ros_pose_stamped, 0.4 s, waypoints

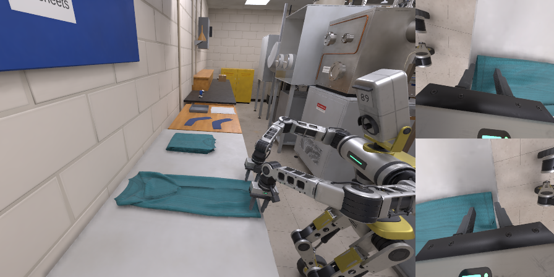R 521 -112 887, 14 -1 -99, -99 2 -14, 43. L 528 96 887, 14 -1 -99, 99 -2 14, 42. Base. Camera 735 748 1501, 3 -91 -41, -100 -5 4
right_pose: {position: {x: 0.5209, y: -0.1119, z: 0.8870}, orientation: {x: -0.700, y: 0.711, z: -0.050, w: 0.046}}
right_gripper: {position: 0.0426}
left_pose: {position: {x: 0.5281, y: 0.0957, z: 0.8873}, orientation: {x: 0.712, y: 0.698, z: 0.049, w: 0.052}}
left_gripper: {position: 0.0421}
base: {forward: 0.0000, left: 0.0000, turn_left: 0.000}

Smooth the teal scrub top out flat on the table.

right_pose: {position: {x: 0.5215, y: -0.1122, z: 0.8664}, orientation: {x: -0.701, y: 0.712, z: -0.032, w: 0.032}}
left_pose: {position: {x: 0.5295, y: 0.0956, z: 0.8672}, orientation: {x: 0.713, y: 0.699, z: 0.036, w: 0.035}}
base: {forward: 0.0001, left: 0.0000, turn_left: 0.000}
